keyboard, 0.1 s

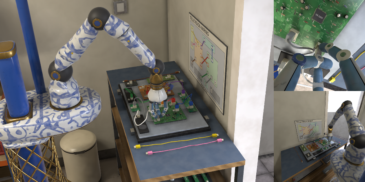R 37 985 1522, 0 100 1, 19 1 -98, 12, tips 0 18 123, 12 1 149, -12 2 149. Base. Camera 1053, -3 49 87, 100 6 0

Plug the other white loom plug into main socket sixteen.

> x12
